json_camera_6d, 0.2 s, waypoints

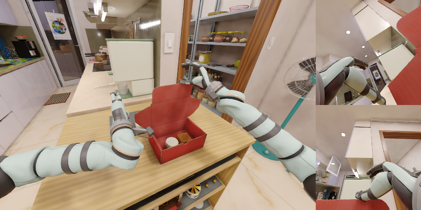R 101 -126 469, -89 -12 44, 17 -98 8, 53, tips 14 9 105, 18 75 106, 3 75 105. L -139 3 454, -19 -13 97, 36 91 19, 81, tips 13 11 103, 18 -89 104, 3 -90 105. Base. Camera 433, 1 -87 -49
{"right": {"position": [0.101, -0.126, 0.469], "rotation": [-0.425, -0.150, -0.893, 0.174, -0.981, 0.082], "gripper": 0.053, "thumb": [0.014, 0.009, 0.105], "index": [0.018, 0.075, 0.106], "middle": [0.003, 0.075, 0.105]}, "left": {"position": [-0.139, 0.003, 0.454], "rotation": [0.911, -0.391, 0.130, 0.364, 0.912, 0.190], "gripper": 0.081, "thumb": [0.013, 0.011, 0.103], "index": [0.018, -0.089, 0.104], "middle": [0.003, -0.090, 0.105]}, "base": [0.000, 0.000, 0.000]}

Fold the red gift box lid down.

{"right": {"position": [0.107, -0.111, 0.459], "rotation": [-0.424, -0.150, -0.893, 0.173, -0.981, 0.083], "gripper": 0.061, "thumb": [0.012, 0.001, 0.104], "index": [0.018, 0.075, 0.106], "middle": [0.003, 0.076, 0.105]}, "left": {"position": [-0.139, 0.003, 0.455], "rotation": [0.911, -0.391, 0.131, 0.365, 0.912, 0.189], "gripper": 0.081, "thumb": [0.013, 0.011, 0.103], "index": [0.018, -0.089, 0.104], "middle": [0.004, -0.090, 0.105]}, "base": [0.000, 0.000, 0.000]}
